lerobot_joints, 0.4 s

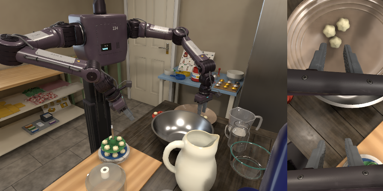R joints 88 63 -110 122 -39 -9 -99, 437 -121 154, 27 46 -85, 87 -50 0, 35. L joints 83 38 -115 61 -61 9 -74, 567 332 48, 0 0 -100, -17 -98 0, 30. Torso joints 910. Base. Camera 1023 -602 618, -65 63 -43, 70 72 0
{"right_j1.pos": 87.7, "right_j2.pos": 63.4, "right_j3.pos": -110.4, "right_j4.pos": 122.3, "right_j5.pos": -38.7, "right_j6.pos": -9.3, "right_j7.pos": -99.4, "right_grip.pos": 32, "left_j1.pos": 83.3, "left_j2.pos": 38.3, "left_j3.pos": -115.0, "left_j4.pos": 61.3, "left_j5.pos": -61.3, "left_j6.pos": 8.6, "left_j7.pos": -73.6, "left_grip.pos": 27, "t1.pos": 909.9, "forward.pos": 0.0, "left.pos": 0.0, "turn_left.pos": 0.0}

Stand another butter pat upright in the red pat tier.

{"right_j1.pos": 87.7, "right_j2.pos": 63.4, "right_j3.pos": -110.4, "right_j4.pos": 122.4, "right_j5.pos": -38.7, "right_j6.pos": -9.4, "right_j7.pos": -99.4, "right_grip.pos": 32, "left_j1.pos": 80.6, "left_j2.pos": 36.7, "left_j3.pos": -115.4, "left_j4.pos": 58.3, "left_j5.pos": -59.0, "left_j6.pos": 8.8, "left_j7.pos": -74.2, "left_grip.pos": 27, "t1.pos": 909.9, "forward.pos": 0.1, "left.pos": 0.0, "turn_left.pos": 0.0}
